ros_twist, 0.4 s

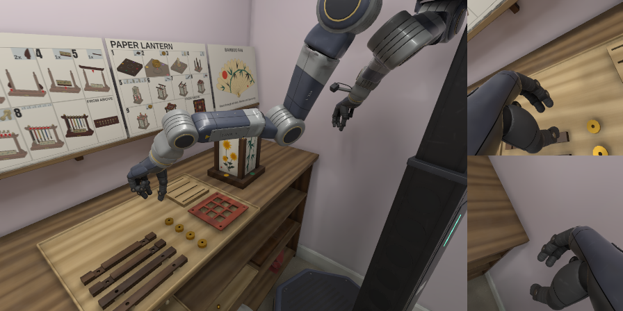R 303 -198 218, 0 0 -100, 83 -56 0, 34, tips 15 23 125, 24 71 126, 6 71 125, -10 40 67, -21 39 60. L 307 587 132, 0 -1 -100, -80 -60 1, 29, tips 15 -25 125, 24 -68 125, 6 -69 125, -10 -40 66, -21 -39 60. Base. Camera -256 693 498, 76 -49 -41, -53 -85 3

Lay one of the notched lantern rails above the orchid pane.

right_twist: {linear: {x: 0.000, y: 0.000, z: 0.000}, angular: {x: 0.00, y: 0.00, z: 0.00}}
right_gripper: {position: 0.034}
right_thumb: {thumb_x: 0.000, thumb_y: 0.000, thumb_z: 0.000}
right_index: {index_x: 0.000, index_y: 0.000, index_z: 0.000}
right_middle: {middle_x: 0.000, middle_y: 0.000, middle_z: 0.000}
right_ring: {ring_x: 0.000, ring_y: 0.000, ring_z: 0.000}
right_little: {little_x: 0.000, little_y: 0.000, little_z: 0.000}
left_twist: {linear: {x: -0.084, y: 0.185, z: -0.090}, angular: {x: 0.00, y: 0.01, z: -0.49}}
left_gripper: {position: 0.028}
left_thumb: {thumb_x: 0.000, thumb_y: 0.000, thumb_z: 0.000}
left_index: {index_x: 0.000, index_y: 0.000, index_z: 0.000}
left_middle: {middle_x: 0.000, middle_y: 0.000, middle_z: 0.000}
left_ring: {ring_x: 0.000, ring_y: 0.000, ring_z: 0.000}
left_little: {little_x: 0.000, little_y: 0.000, little_z: 0.000}
cmd_vel: {linear: {x: 0.000, y: 0.000}, angular: {z: 0.000}}
